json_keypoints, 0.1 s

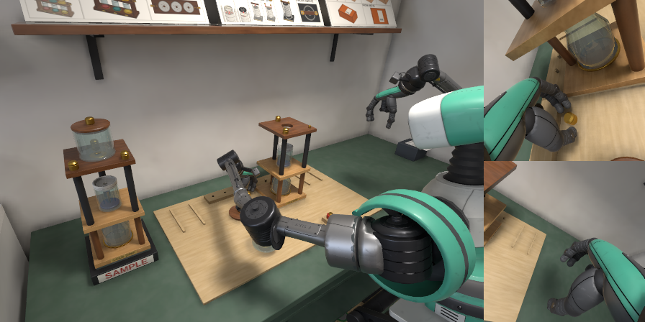R 436 -249 350, 0 0 -100, 98 -17 0, 64, tips 15 7 125, 24 86 125, 7 87 125, -10 40 66, -22 39 59. L 688 132 34, 2 -6 -100, -42 91 -6, 31, tips 14 -24 124, 23 -70 125, 6 -70 125, -10 -40 66, -21 -39 59. Base. Camera -79 665 660, 74 -48 -46, -54 -84 2
{"right": {"points": [436.6, -248.3, 470.4, 394.9, -241.4, 350.5, 477.7, -255.9, 350.3], "thumb": [14.9, 7.4, 124.7], "index": [23.8, 86.4, 125.4], "middle": [6.6, 86.5, 125.5], "ring": [-9.8, 39.8, 65.9], "little": [-21.5, 39.4, 59.1]}, "left": {"points": [685.0, 138.6, 154.2, 677.1, 155.0, 32.8, 698.4, 108.5, 36.0], "thumb": [14.4, -23.6, 123.9], "index": [23.5, -69.9, 125.2], "middle": [6.3, -69.9, 125.0], "ring": [-9.6, -40.5, 65.7], "little": [-21.0, -39.3, 59.3]}, "base": [0.0, 0.0, 0.000]}

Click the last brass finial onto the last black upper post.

{"right": {"points": [436.4, -248.3, 470.5, 394.9, -241.4, 350.6, 477.3, -255.9, 350.5], "thumb": [14.9, 7.7, 124.7], "index": [23.8, 86.2, 125.4], "middle": [6.6, 86.4, 125.4], "ring": [-9.8, 39.8, 66.0], "little": [-21.3, 39.4, 58.4]}, "left": {"points": [684.1, 139.0, 150.4, 676.3, 155.6, 29.0, 697.8, 108.9, 32.2], "thumb": [14.5, -23.4, 123.9], "index": [23.4, -69.9, 125.1], "middle": [5.8, -69.9, 124.9], "ring": [-9.7, -40.5, 65.8], "little": [-21.5, -39.2, 58.8]}}
